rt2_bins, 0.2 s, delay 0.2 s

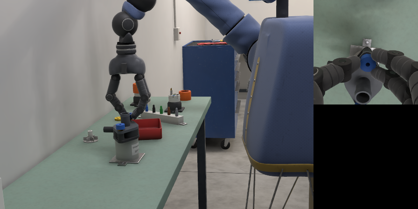R 544 169 135, 1 1 -100, -100 7 -1, 14, tips 0 -19 176, 15 17 177, -15 19 178. Base. Camera 338 1512 435, 9 -98 -20, -100 -8 -4

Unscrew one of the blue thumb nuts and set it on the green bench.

0 127 129 129 127 128 178 255 128 130 127 128 127 128 128 127 127 128 128 128
